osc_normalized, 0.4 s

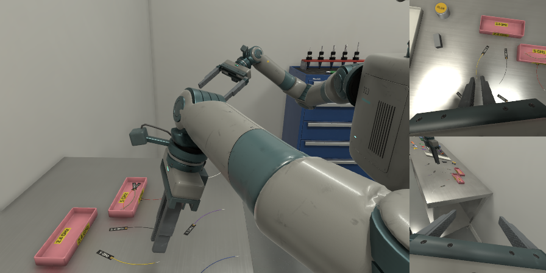R 530 -458 180, 67 56 -49, 72 -65 25, 128. L 626 260 51, 30 4 -95, 28 -96 4, 17. Camera 528 682 425, 3 -93 -36, -100 -3 0

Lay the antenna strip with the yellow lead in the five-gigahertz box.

[0.000, 0.000, 0.000, 0.000, 0.000, 0.000, -1.00, 0.006, 0.004, -0.023, -0.001, 0.056, 0.002, 0.73]
